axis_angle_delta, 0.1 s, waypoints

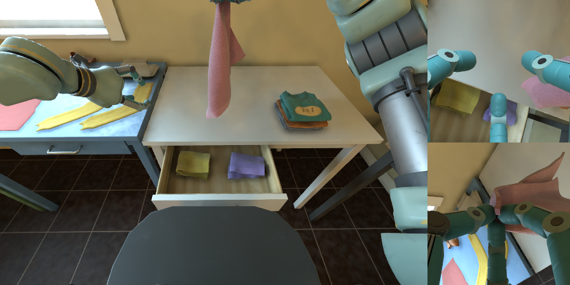R 595 -28 1225, 80 10 -59, -58 -7 -81, 4, tips 0 -12 145, 9 3 143, -9 2 143. L 537 219 1011, 70 -32 -64, 58 -26 77, 50, tips 0 33 147, 28 -16 147, -28 -16 147. Base. Head 0 49. Camera 104 0 1294, 66 0 -75, 0 -100 0

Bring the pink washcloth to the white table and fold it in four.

right position: 0.0 0.1 0.0; rotation: -0.33 0.93 -0.13 0.9; gripper: 0.0; thumb: 0.0 0.8 -0.4; index: -1.1 -0.5 -0.6; middle: 1.2 -0.5 -0.7
left rotation: -0.49 0.50 0.71 0.4; gripper: 4.9; thumb: 0.0 0.1 0.0; index: 0.0 0.0 0.0; middle: 0.0 0.0 0.0
base: -0.1 -1.5 0.1
head: -0.2 0.0
